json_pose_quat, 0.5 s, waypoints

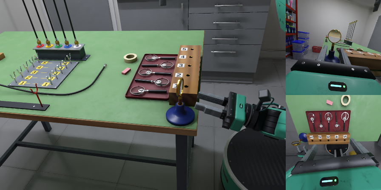R 578 -4 294, 0 0 -100, 0 -100 0, 110. L 480 292 72, 94 -26 21, -27 -96 0, 40. Camera 568 851 517, 11 -80 -59, -99 -7 -10
{"right": {"position": [0.578, -0.004, 0.294], "rotation": [0.001, 1.000, -0.001, -0.001], "gripper": 0.110}, "left": {"position": [0.480, 0.292, 0.072], "rotation": [0.107, 0.622, -0.085, 0.771], "gripper": 0.040}}

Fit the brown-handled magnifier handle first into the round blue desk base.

{"right": {"position": [0.578, -0.004, 0.293]}, "left": {"position": [0.451, 0.300, 0.104], "rotation": [0.103, 0.621, -0.089, 0.772]}}
